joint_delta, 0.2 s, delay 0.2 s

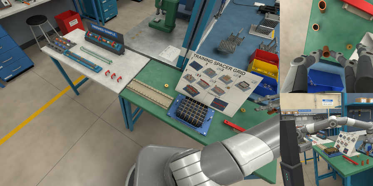R joints 66 68 25 41 -49 90 -154, 470 -629 106, 1 4 -100, 22 98 4, 18, tips 0 -22 175, 30 101 174, 0 19 178, -30 101 174. Torso joints 816. Base. Camera 13 163 816, 58 5 -81, 9 -100 0

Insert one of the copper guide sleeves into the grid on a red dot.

R498455509505469542495485t500510497i500498501m500484494r500494503 B500500500
